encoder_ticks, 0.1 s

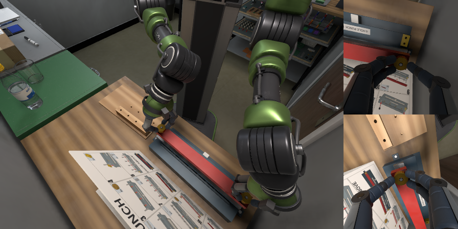R joints -35 4 94 -36 -86 -109, 470 -23 128, -3 3 -100, -79 61 4, 21, tips 0 -20 145, 12 17 146, -12 18 146. L joints -1 18 76 -36 -84 -105, 596 268 128, -2 -4 -100, 30 95 -4, 20, tips 0 21 145, 12 -17 146, -12 -16 146. Torso joints 812. Base. Camera 733 97 604, -55 -17 -82, -33 95 2
1651,2098,3116,1639,1074,809,21,0,-20,145,12,17,146,-12,18,146,2032,2255,2911,1636,1096,850,20,0,21,145,12,-17,146,-12,-16,146,812,0,0,2048

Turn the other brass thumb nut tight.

1647,2164,3033,1610,855,1114,5,0,-14,143,12,12,145,-12,15,145,2061,2194,2995,1781,1303,455,5,0,13,143,12,-11,144,-12,-11,144,812,0,0,2048
